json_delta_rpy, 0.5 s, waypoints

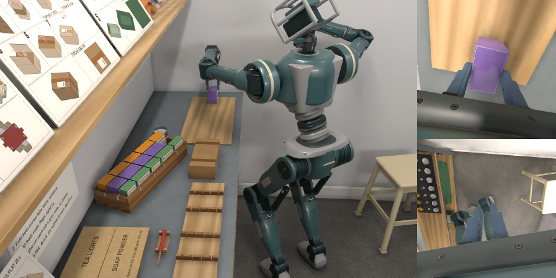R 369 -274 250, 1 -1 -100, -27 -96 1, 15. L 611 149 91, 0 0 -100, 54 84 0, 49. Base. Camera -1243 1093 943, 78 -38 -49, -45 -89 -3

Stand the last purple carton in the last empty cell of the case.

{"right": {"position": {"x": -0.2, "y": 0.0, "z": 0.2}}, "left": {"position": {"x": -8.6, "y": 9.0, "z": 83.3}, "rotation": {"roll": 0.0, "pitch": -0.1, "yaw": 0.0}, "grip": 0.36}, "base": {"forward": -0.1, "left": 0.1, "turn_left": 0.0}}
